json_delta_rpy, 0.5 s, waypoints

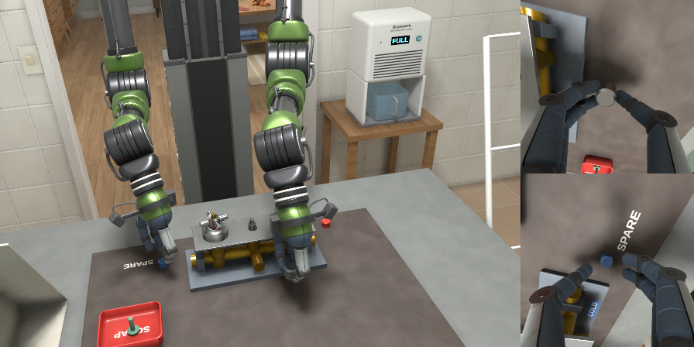R 541 -190 55, -6 -3 -100, -91 -42 7, 40, tips 0 -29 146, 12 28 147, -12 28 147. L 686 51 74, -6 -1 -100, 99 11 -6, 18, tips 0 18 145, 12 -17 146, -12 -17 147. Base. Camera 1346 -131 693, -84 17 -51, 22 98 -4

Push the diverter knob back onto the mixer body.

{"right": {"position": {"x": -0.3, "y": -0.1, "z": 0.2}, "grip": 0.32, "thumb": {"thumb_x": 0.0, "thumb_y": -0.9, "thumb_z": -0.2}, "index": {"index_x": 0.0, "index_y": 0.3, "index_z": 0.1}, "middle": {"middle_x": 0.0, "middle_y": -0.1, "middle_z": 0.1}}, "left": {"position": {"x": -90.4, "y": -43.6, "z": 81.8}, "rotation": {"roll": 0.1, "pitch": 0.2, "yaw": 7.4}, "grip": 0.02, "thumb": {"thumb_x": 0.0, "thumb_y": -13.5, "thumb_z": -4.9}, "index": {"index_x": 0.0, "index_y": 10.5, "index_z": -3.5}, "middle": {"middle_x": 0.0, "middle_y": 12.5, "middle_z": -4.5}}}
